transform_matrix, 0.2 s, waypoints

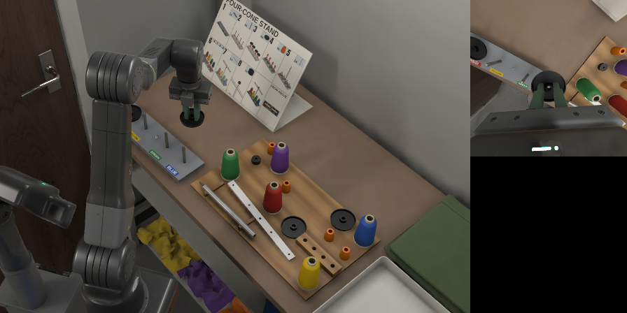R 595 -26 162, 0 0 -100, 7 -100 0, 18. Base. Camera -595 -490 1469, 63 18 -76, 28 -96 1
matrix: 0.998 0.070 0.002 0.595 0.070 -0.998 0.000 -0.026 0.002 0.000 -1.000 0.162; gripper: 0.018
base: 0.000 0.000 0.000

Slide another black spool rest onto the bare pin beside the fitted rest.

matrix: 0.987 0.158 0.000 0.606 0.158 -0.987 -0.001 0.027 0.000 0.001 -1.000 0.163; gripper: 0.012
